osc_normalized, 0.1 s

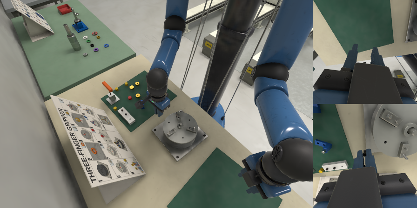R 462 16 117, 0 0 -100, 2 100 0, 9. L 490 426 223, 0 0 -100, -48 -88 0, 35. Base. Camera 730 321 763, -37 -44 -82, -72 69 -5

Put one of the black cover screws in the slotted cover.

[-0.064, 0.078, 0.022, -0.005, -0.006, 0.113, 0.87, 0.000, 0.000, 0.000, 0.000, 0.000, 0.000, 0.27, 0.000, 0.000, 0.000]
